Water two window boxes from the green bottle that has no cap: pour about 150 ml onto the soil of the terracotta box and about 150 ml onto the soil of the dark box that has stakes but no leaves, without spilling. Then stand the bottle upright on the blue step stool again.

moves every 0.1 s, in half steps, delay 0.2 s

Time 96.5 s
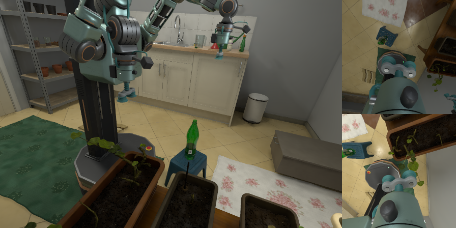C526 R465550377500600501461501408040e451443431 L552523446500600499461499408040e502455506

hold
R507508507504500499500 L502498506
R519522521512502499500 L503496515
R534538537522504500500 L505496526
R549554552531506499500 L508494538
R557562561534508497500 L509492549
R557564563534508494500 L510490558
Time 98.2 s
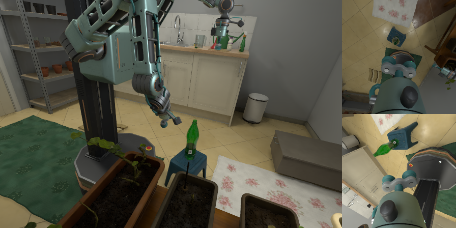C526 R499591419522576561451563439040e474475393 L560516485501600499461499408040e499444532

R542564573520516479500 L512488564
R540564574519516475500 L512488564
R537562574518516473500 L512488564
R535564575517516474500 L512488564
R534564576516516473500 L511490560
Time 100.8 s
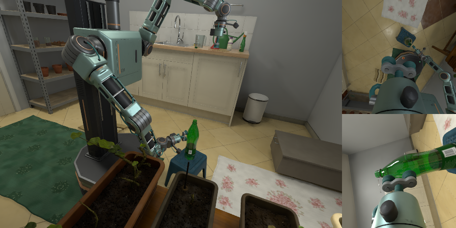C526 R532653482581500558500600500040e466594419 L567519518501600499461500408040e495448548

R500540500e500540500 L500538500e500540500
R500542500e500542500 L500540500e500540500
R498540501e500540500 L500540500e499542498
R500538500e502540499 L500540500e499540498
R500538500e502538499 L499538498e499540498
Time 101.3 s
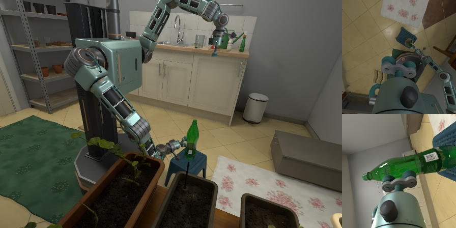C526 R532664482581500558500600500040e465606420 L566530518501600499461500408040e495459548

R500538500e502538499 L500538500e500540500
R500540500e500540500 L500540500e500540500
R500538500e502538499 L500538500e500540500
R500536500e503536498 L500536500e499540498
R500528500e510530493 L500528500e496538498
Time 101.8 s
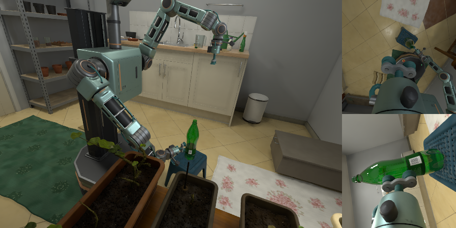C526 R532676482581500558500600500040e465617420 L567542518501600499461500408040e495470548

R500516500e510518493 L500516500e496526498
hold
hold
hold
hold
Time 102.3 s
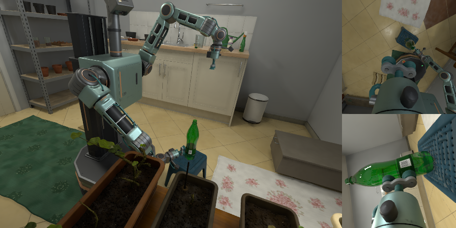C526 R532682482581500558500600500040e467623419 L567548518500600499461500408040e494478547

hold
R508490512500494500460
R517482525500488500500
R521488527
R522498522
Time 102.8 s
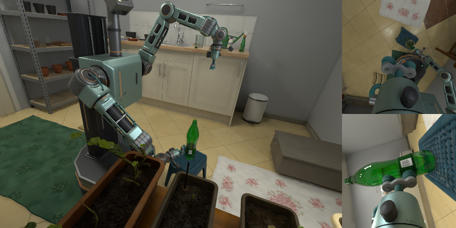C526 R533681483579500561500600500040e468622419 L567548518501600499461500408040e494478547

R525500519
R526500521
R518500512
hold
hold
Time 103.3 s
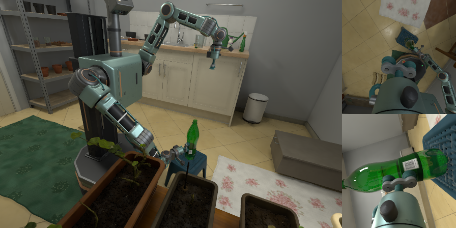C526 R539680489578500563500600500000e469622425 L567548518501600499461500408040e494478547

R500478493500492500500
R499452484498482501500
R503422472497474499500
R502404463498468501500
R503396455497468502500
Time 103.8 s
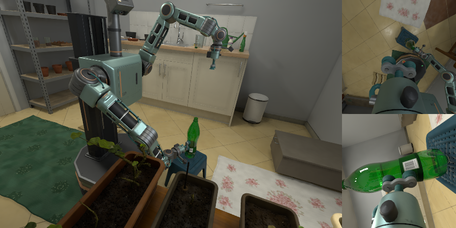C526 R539674487572502570498600499000e474616420 L567548518500600499461500408040e494478547

R503394450492468503500
R503400447491470504500
R504400445491474504500
R502404441489476505500 L498500501
R501406437487478506500
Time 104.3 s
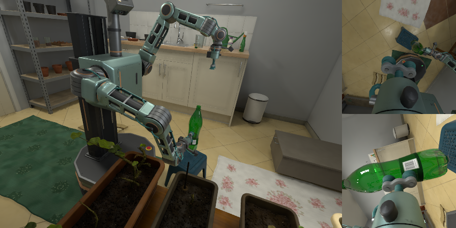C526 R539647473549511587494599490000e488583403 L567548518500600499461500408040e494478547

R499406433486482504500
R498410432483484504500
R495414431483486504500
R493414428483488504500
R491414425482492505500
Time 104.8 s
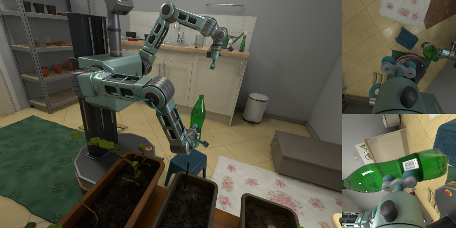C526 R539624456531527591491596474000e488550395 L567548518500600499461500408040e494477547

R488418424482494505500
R486420421481496503500
R483424420481498503500
R479426418481500503500
R476430420480502506500e453428498
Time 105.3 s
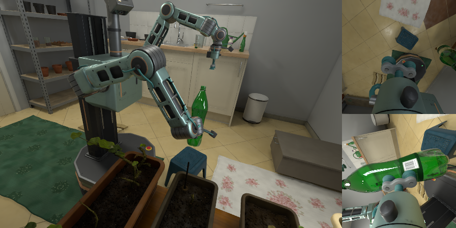C526 R535602434524545586488589456000e479524391 L567548518500600499461500408040e494478547

R473430417480504506500e451432502
R470432415479506504500
R467436414479510504500
R462440415480512506500
R458442412480514506500
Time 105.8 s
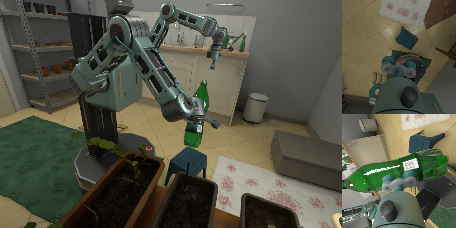C526 R529586414523561576482579442000e466505390 L567548518500600499461500408040e494478547

R455444415480514506500
R451448415479518509500
R446452416479520509500
R441454415481522508500
R437460417482524509500
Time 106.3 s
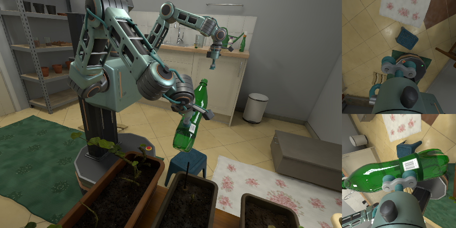C526 R517572391527575560468566432000e451491391 L567548518500600499461500408040e494478547

R434464419483526511500e462468523
R431468421483528511500
R424472426484530513500
R418476427484532513500
R416482431484534513500
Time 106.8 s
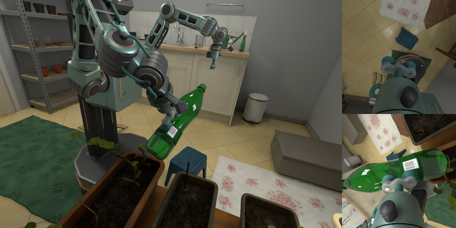C526 R498562367531587538444549433000e439482396 L567548518500600499461500408040e494477547

R412488436487536513500
R407494444490536514500
R405498451492536513500
R402504457492536513500e506494523
R402510464493536512500e521500520
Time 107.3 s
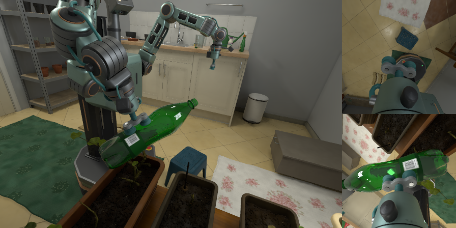C526 R474559350529594518420534451000e431477402 L567548518500600499461500408040e494477547

R402516472496538512500e526504514
R395520476496538512500e526508507
R395524486498536511500
R395530493498536511500
R396534502498536508500
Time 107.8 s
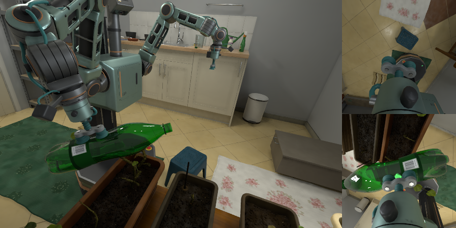C526 R450563342524597506406525478000e435477406 L567548518500600499461500408040e494478547

R396538509500534507500
R398542517499532506500
R403542521499530506500e498508475
R417538524501526504500e514516467
R433532523502522503500e513518465
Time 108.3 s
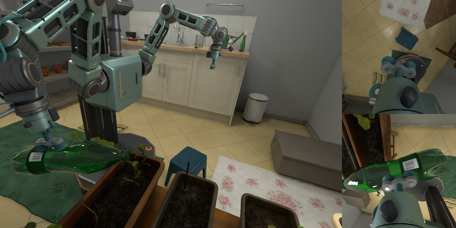C526 R420575344519598498402519512000e433477403 L566548518501600499461500408040e494478547

R450524519501516504500e501512476
R464516514499510503500e494506487
R481506508e496502493
Re499500498
hold
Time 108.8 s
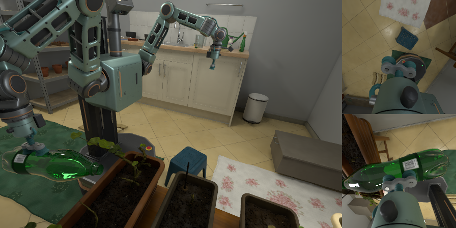C526 R405583349516599495405517527000e434480395 L566548518501600499461500408040e494477547

L500500500
hold
hold
hold
hold
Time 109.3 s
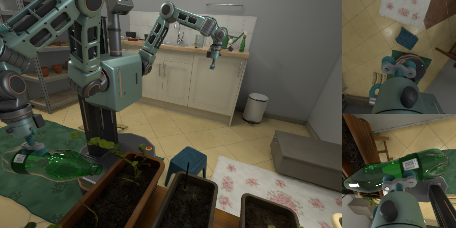C526 R405583349516599495405517527000e433480395 L566548518501600499461500408040e494477547

hold
hold
hold
hold
hold
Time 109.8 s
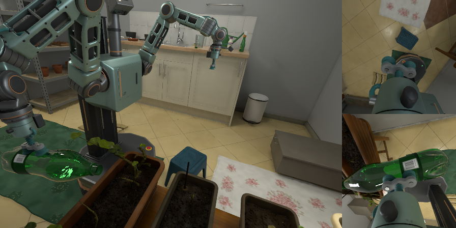C526 R405583349516599495405517527000e433480395 L566548518501600499461500408040e494477547

hold
hold
R500498500501502504500
R502500499501502509500
R503502501502500511500
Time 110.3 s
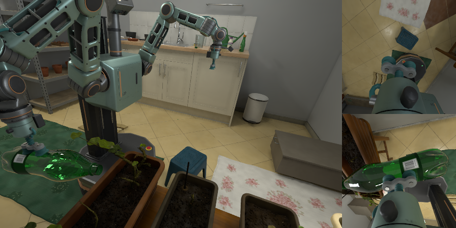C526 R405583349516599495405516527000e433480395 L566548518501600499461500408040e494477547

R503502501503500512500
R502502499502500511500
R503500498501500509500
R504496499503500508500
R503492501503500508500
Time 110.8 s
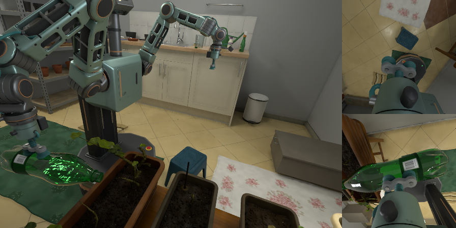C526 R406585349506600498404506527000e440483395 L566548518501600499461500408040e494477547

R502488499502500506500
R502488499501500504500
R503490501499500503500
hold
R500496500500500500500
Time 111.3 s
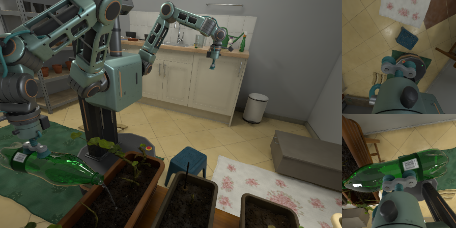C526 R407583349499600500404499527000e445484397 L566548518501600499461500408040e494477547

R500496500
hold
hold
R500496500
hold
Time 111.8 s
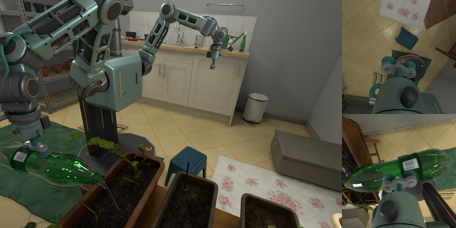C526 R407583349498600501404498527000e446485397 L566548518501600499461500408040e494477547

hold
hold
hold
hold
hold
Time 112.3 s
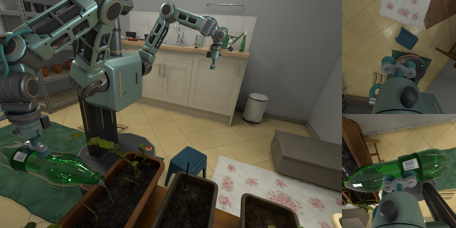C526 R407583349499600501404498527000e445485397 L566548518501600499461500408040e494477547

hold
hold
hold
hold
hold
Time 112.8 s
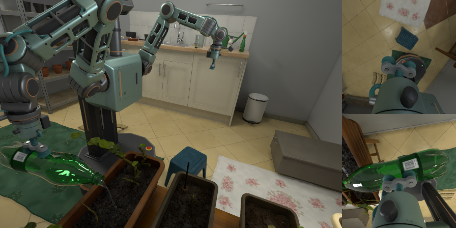C526 R407583349498600501404498527000e446485397 L566548518501600499461500408040e494477547

hold
hold
hold
hold
hold
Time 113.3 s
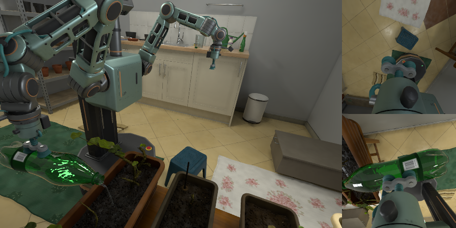C526 R407583349499600501404498527000e445484397 L566548518501600499461500408040e494477547

hold
hold
hold
hold
hold
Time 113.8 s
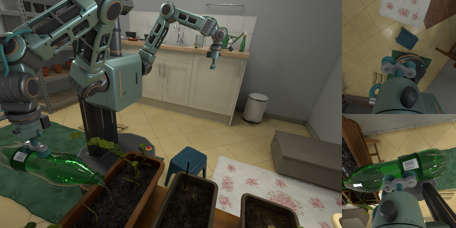C526 R407583349499600501404498527000e445484397 L566548518501600499461500408040e494477547

hold
R500496500498500501500
R500494500499500503500
R502494499
R502494499501500502500
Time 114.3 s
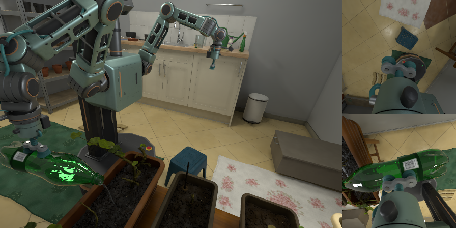C526 R407583349498600500404498527000e446485397 L566548518501600499461500408040e494477547

hold
hold
hold
hold
hold
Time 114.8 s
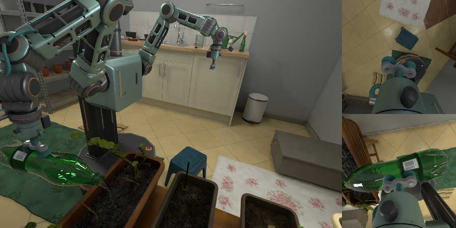C526 R407582348496600501404496527000e447485398 L566548518501600499461500408040e494477547

hold
hold
hold
hold
hold
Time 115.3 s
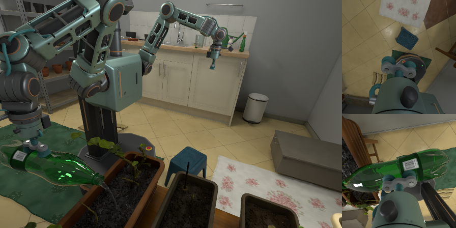C526 R407582348496600501404496527000e447485398 L566548518501600499461500408040e494477547

hold
hold
hold
hold
hold
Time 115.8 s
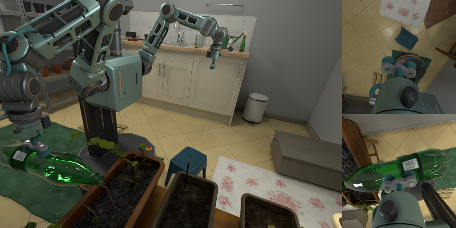C526 R407582348496600501404496527000e447485398 L566548518501600499461500408040e494477547

hold
hold
hold
hold
hold
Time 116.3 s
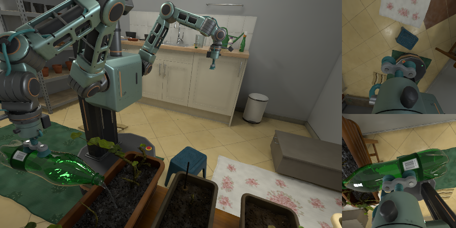C526 R407582348496600501404496527000e447485398 L566548518501600499461500408040e494477547

hold
hold
hold
hold
hold
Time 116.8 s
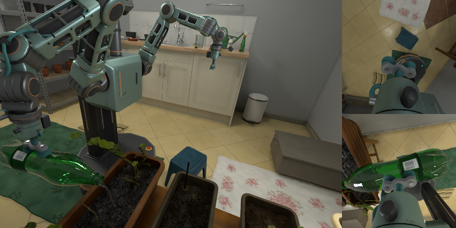C526 R407582348496600501404496527000e447485398 L566548518501600499461500408040e494477547

hold
hold
hold
hold
hold
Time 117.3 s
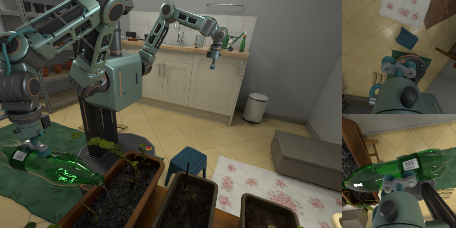C526 R407582348496600501404496527000e447485398 L566548518501600499461500408040e494477547

hold
hold
hold
hold
hold
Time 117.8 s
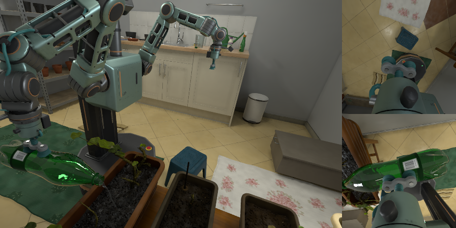C526 R407582348496600501404496527000e447485398 L566548518501600499461500408040e494477547

hold
hold
hold
hold
hold
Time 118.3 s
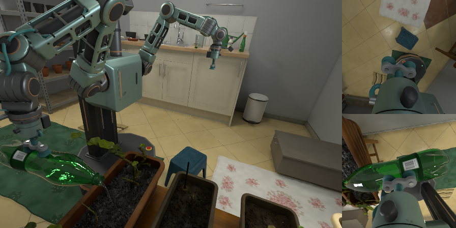C526 R407582348496600501404496527000e447485398 L566548518501600499461500408040e494477547

hold
hold
R498502501498500497500
R497506502497500492500
R494510502497500488500
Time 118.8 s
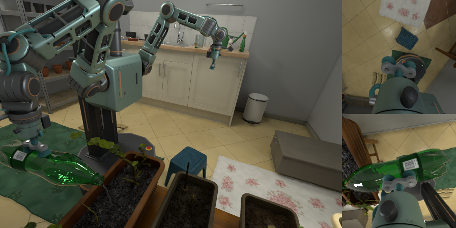C526 R407582348496600501404496527000e447485398 L566548518501600499461500408040e494477547

R494510502496500486500
R494504502496500486500
R496496501497500488500
R497494502497500492500
R501494502498500494500
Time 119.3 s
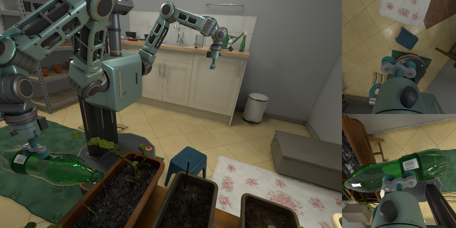C526 R406584349508600498404508527000e440483395 L566548518500600499461500408040e494477547

R517490496499502498500
R535486491500504500500
R559482487500504500500
R574480485498504501500
R580482483498504501500
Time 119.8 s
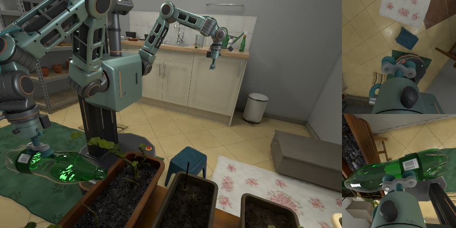C526 R411582348511599497405512529000e438481397 L566548518501600499461500408040e494477547

R583486481500506500500
R583492481500506500500e530512513
R583498481499504498500e533516509
R583508481499504498500e530516502
R579512481499506498500
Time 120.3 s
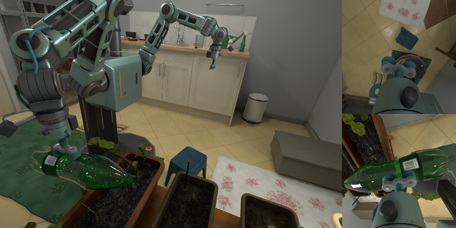C526 R433579342510599497406511533000e446483403 L566548518501600499461500408040e494477547

R569514485
R556514487499502498500
R541510489
R529506493500502500500
R515502497
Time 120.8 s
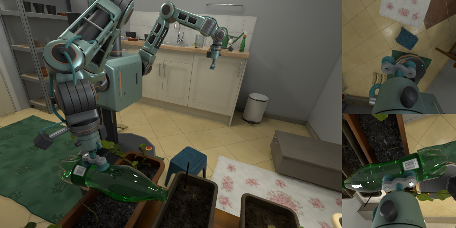C526 R452583338511599496408512537000e453487402 L567548518501600499461500408040e494477547

hold
hold
hold
hold
hold
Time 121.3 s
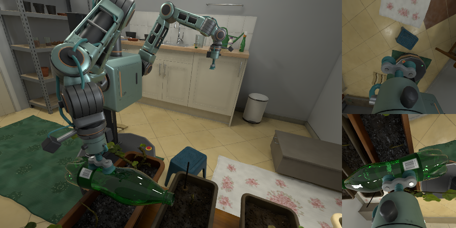C526 R455584337511599496408511537000e454488401 L566548518501600499461500408040e494477547

hold
hold
hold
hold
hold
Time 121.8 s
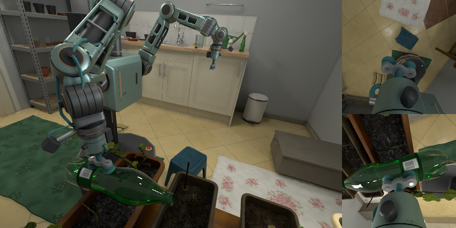C526 R455584337511599496408511537000e454488401 L566548518501600499461500408040e494477547

hold
hold
hold
hold
R500500500501502504500
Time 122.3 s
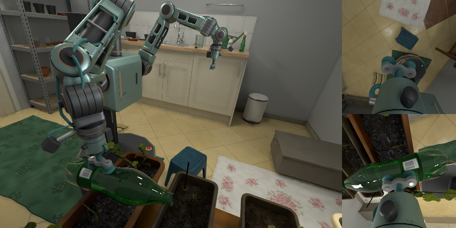C526 R455584337511599496408511537000e454488401 L566548518501600499461500408040e494477547

R502502499501502509500
R503502498502500511500
R504502499504500509500
R504494499504500509500
R503486498504500509500
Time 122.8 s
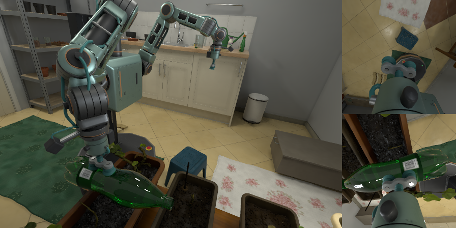C526 R455585337504600498408505538000e456489402 L567548518501600499461500408040e494477547

R503484498503500508500
R503488498502500506500
R502492499501500504500
R502492499501500504500
R502492499502500503500
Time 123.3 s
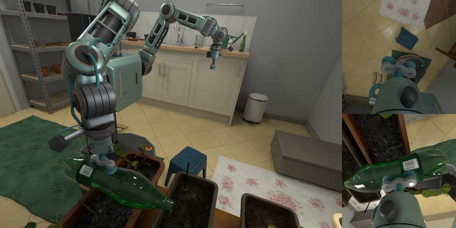C526 R456582337497600501408496538000e458490402 L566548518501600499461500408040e494477547

R503494501501500502500
hold
hold
hold
hold
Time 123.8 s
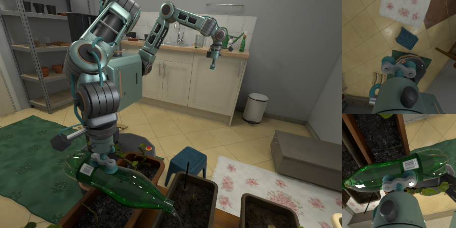C526 R457581337494600502408493538000e458491402 L566548518501600499461500408040e494477547

hold
hold
hold
hold
hold
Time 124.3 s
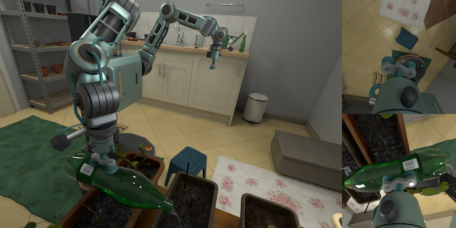C526 R457581337494600502408494538000e458491402 L566548518501600499461500408040e494477547

hold
hold
hold
hold
hold
